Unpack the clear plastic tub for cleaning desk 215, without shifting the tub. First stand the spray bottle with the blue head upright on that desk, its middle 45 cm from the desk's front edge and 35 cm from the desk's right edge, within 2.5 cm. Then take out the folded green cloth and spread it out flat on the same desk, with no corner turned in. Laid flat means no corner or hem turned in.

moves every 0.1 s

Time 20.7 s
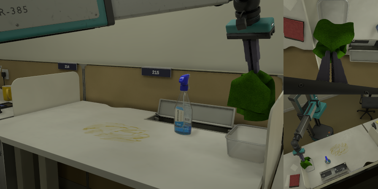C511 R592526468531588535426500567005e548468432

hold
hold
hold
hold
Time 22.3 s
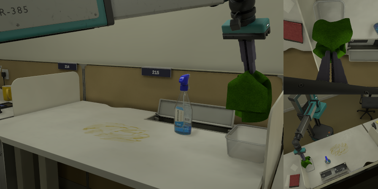C511 R587526469532588534429498570005e544469433

R452502509503513505500
R447503510504514506500
R446503511504514506500
R446504511504514506500
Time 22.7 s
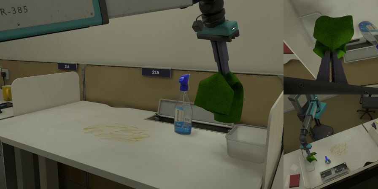C511 R566527473532589533445489583005e523470436

R446504511504515506500
R446504511504515507500
R447504513504515507500
R448506516504515507500
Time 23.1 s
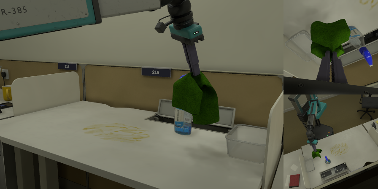C511 R543529478531590531466480592005e502471441

R450509520505515506500
R453512524505515507500
R455515528505515508500
R458518533506514508500
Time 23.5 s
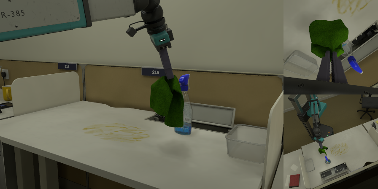C511 R522534488529591531490471595005e485475449

R462520536506513508490
R467521538506513508500
R470523540506512508500
R472524542507512508500
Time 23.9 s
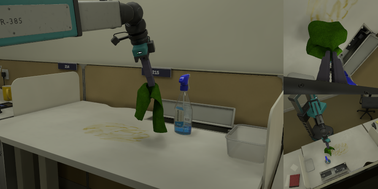C511 R507543504525591533512463592005e475483461

R472525542506512508500
R472525538506511507500
R471527533505510506500
R470528525504506505500
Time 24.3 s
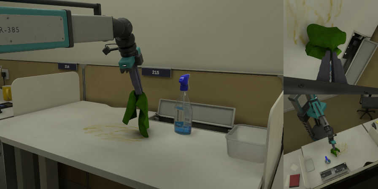C511 R497553519522591536529458586005e467492474

R470529518
R470529513501500502500
R468529511500499502500
R468529510500499503500
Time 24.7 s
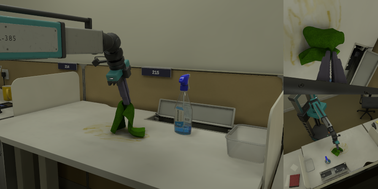C511 R482567527519591538533458584005e457503479

R468527510501499502500
R467526511501500502500
R467525511501500502500
R467524511501499502500
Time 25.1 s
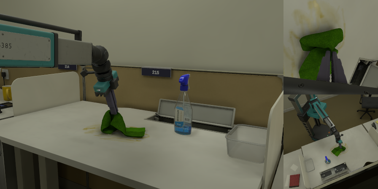C511 R468579532517591539534458584005e447513482

R467522511501499502500
R469519510501500502500
R470516510501500503500
R471515509
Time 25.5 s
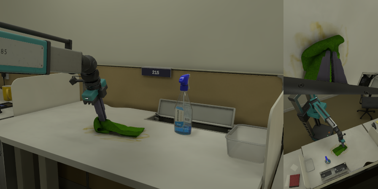C511 R455587537514591540535458584005e437520485

R471514509500499502500
R474512509
R478509507501500502531
R488506504
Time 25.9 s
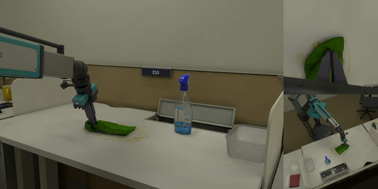C511 R445592540512591540535458584005e429525488

hold
R499502500
hold
hold
